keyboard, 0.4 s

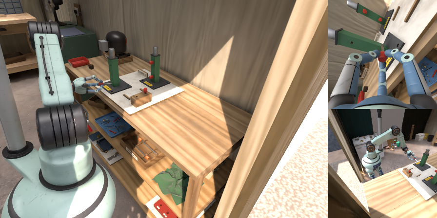R -346 553 1023, 78 18 60, -19 98 -4, 15, tips 0 -14 146, 13 7 146, -14 8 146. Base. Camera 630, 3 57 82, 100 -5 0

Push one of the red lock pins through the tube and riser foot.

> a12 f13 w21 i2 q6 l9 x1
